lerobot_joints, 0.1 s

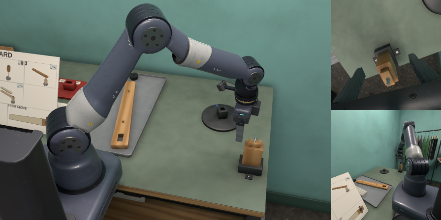R joints 60 46 71 0 61 -144, 325 -461 167, 1 -2 -100, 99 -11 1, 82. Torso joints 542. Base. Camera -606 -467 1008, 74 21 -64, 25 -97 -2
{"j1.pos": 59.9, "j2.pos": 45.9, "j3.pos": 71.4, "j4.pos": -0.3, "j5.pos": 61.3, "j6.pos": -143.7, "grip.pos": 75, "t1.pos": 541.7, "forward.pos": 0.0, "left.pos": 0.0, "turn_left.pos": 0.0}

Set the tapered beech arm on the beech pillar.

{"j1.pos": 55.4, "j2.pos": 41.3, "j3.pos": 79.2, "j4.pos": -0.1, "j5.pos": 58.6, "j6.pos": -131.4, "grip.pos": 75, "t1.pos": 541.7, "forward.pos": -0.1, "left.pos": 0.1, "turn_left.pos": 0.0}
